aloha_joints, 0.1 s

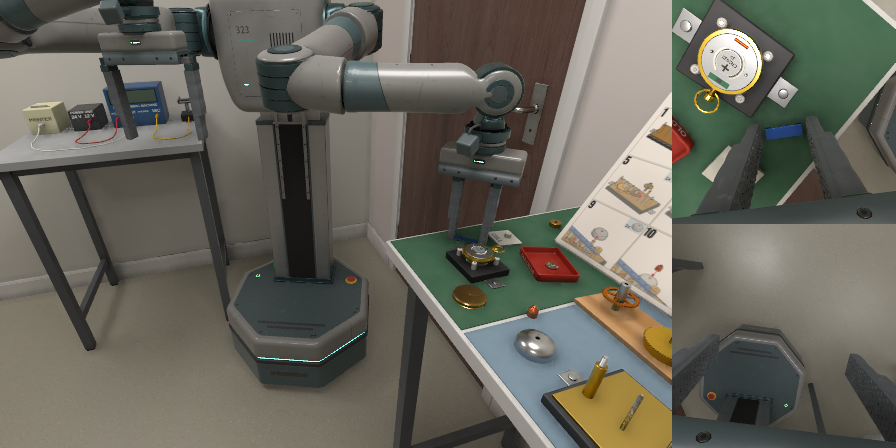R joints 94 30 -76 115 -81 103 -93, 512 -103 191, 0 0 -100, 0 -100 0, 128. L joints 82 -19 89 104 -82 -90 -108, 550 461 13, 0 0 -100, -41 -91 1, 44. Torso joints 689. Camera 1161 285 375, -87 -10 -49, -10 99 -2
[1.423, -0.332, 1.561, 1.807, -1.424, -1.571, -1.893, 0.35, 1.634, 0.527, -1.333, 2.013, -1.405, 1.789, -1.631, 1.00, 0.689]

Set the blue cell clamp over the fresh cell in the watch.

[1.422, -0.332, 1.561, 1.806, -1.425, -1.571, -1.892, 0.20, 1.634, 0.527, -1.333, 2.012, -1.405, 1.789, -1.631, 1.00, 0.689]
